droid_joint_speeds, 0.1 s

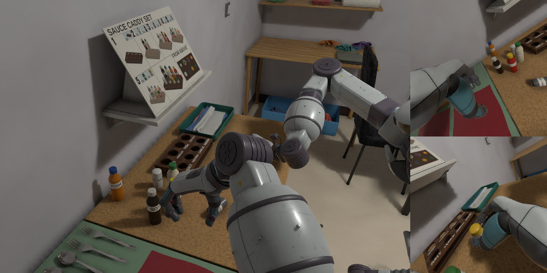R joints 143 48 -120 136 -159 99 8, 732 -181 63, 85 27 -46, 31 -95 0, 29, tips 22 31 154, 30 81 154, 6 80 155. L joints 133 67 -68 118 76 -89 49, 698 314 212, 0 0 -100, -100 -1 0, 61, tips 21 -17 153, 30 -99 155, 6 -99 155. Torso joints 255. Base. Camera 487 792 768, 30 -79 -53, -94 -35 0

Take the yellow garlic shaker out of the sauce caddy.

[-0.03, -0.02, -0.01, -0.01, -0.02, 0.00, 0.01, 0.88, 0.000, 0.000, 0.000, 0.000, 0.000, 0.000, 0.000, 0.000, 0.000, 0.00, 0.00, 0.00, 0.00, 0.00, 0.00, 0.00, 0.48, 0.000, 0.000, 0.000, 0.000, 0.000, 0.000, 0.000, 0.000, 0.000, 0.000, 0.000, 0.000, 0.00]
